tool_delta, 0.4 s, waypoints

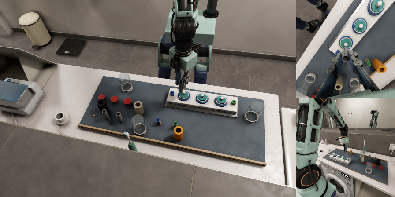R 74 751 612, -1 100 -1, 63 0 -77, 20. Base. Camera 914, -8 81 58, 100 9 0

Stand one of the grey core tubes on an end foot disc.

R514509508500501500494 B500500500
